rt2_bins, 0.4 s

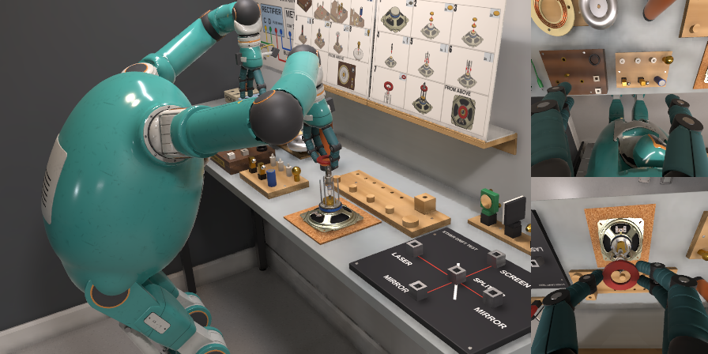R 385 -287 983, 16 0 -99, -9 100 -2, 45, tips 0 -31 146, 12 30 146, -12 32 147. L 361 90 1043, -1 0 -100, 0 -100 0, 126, tips 0 75 145, 12 -74 147, -12 -74 147. Base. Camera -201 -1517 1527, 31 87 -39, 92 -37 -10

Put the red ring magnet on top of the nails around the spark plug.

0 128 128 126 128 128 128 195 128 128 128 128 128 128 128 128 128 128 128 128 128 128 128 0 128 128 128 128 128 128 128 128 128 128 128 128
